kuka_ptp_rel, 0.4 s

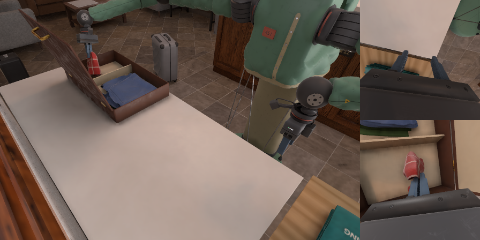R joints 69 85 -79 71 118 -70 -117, 682 -867 137, 29 36 -89, 94 4 33, 3. L joints 113 67 -120 136 85 -75 -23, 550 295 190, 7 0 -100, -100 1 -7, 59. Torso joints 685. Base. Camera 1146 394 736, -52 -53 -67, -72 69 1

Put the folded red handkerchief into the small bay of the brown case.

R: PTP_REL {A1 -2.55, A2 5.17, A3 -0.85, A4 6.91, A5 3.03, A6 9.00, A7 -1.60}
R: GRIP(0.0)
L: PTP_REL {A1 -0.02, A2 -0.03, A3 0.00, A4 -0.06, A5 0.02, A6 0.01, A7 -0.03}
